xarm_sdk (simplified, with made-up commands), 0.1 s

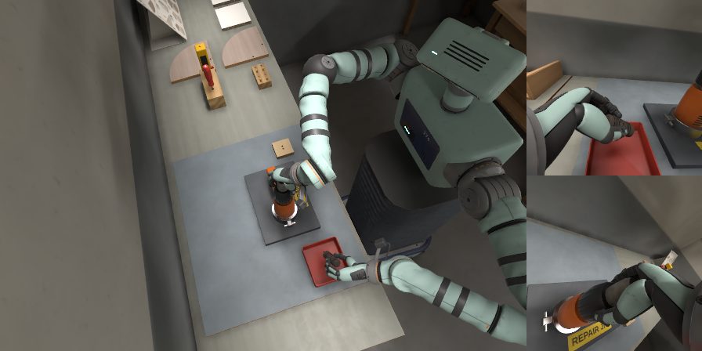R 530 28 1051, 0 0 -100, 66 -75 0, 48, tips 14 8 105, 18 70 105, 3 69 105. L 446 246 950, 26 -72 -64, -94 -34 0, 15, tips 13 -24 104, 17 -51 105, 3 -54 106. Base. Camera 617 421 1894, -4 -47 -88, -96 25 -9
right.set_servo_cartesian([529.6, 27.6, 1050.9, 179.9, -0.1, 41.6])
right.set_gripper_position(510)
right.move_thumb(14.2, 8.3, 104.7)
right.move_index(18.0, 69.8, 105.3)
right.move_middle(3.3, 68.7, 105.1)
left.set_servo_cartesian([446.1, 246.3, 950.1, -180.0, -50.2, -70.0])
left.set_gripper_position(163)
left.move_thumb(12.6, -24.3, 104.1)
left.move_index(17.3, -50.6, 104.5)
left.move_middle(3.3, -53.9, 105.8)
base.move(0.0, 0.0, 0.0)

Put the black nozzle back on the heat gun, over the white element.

right.set_servo_cartesian([529.4, 28.6, 1051.3, 179.9, 0.0, 44.5])
right.set_gripper_position(554)
right.move_thumb(14.2, 6.3, 104.7)
right.move_index(18.0, 72.8, 105.4)
right.move_middle(3.3, 71.7, 105.1)
left.set_servo_cartesian([446.1, 246.2, 950.2, -179.9, -50.2, -70.1])
left.set_gripper_position(0)
left.move_thumb(11.2, -33.5, 101.4)
left.move_index(17.2, -50.2, 104.4)
left.move_middle(4.3, -44.9, 102.6)
base.move(0.1, 0.1, 0.0)
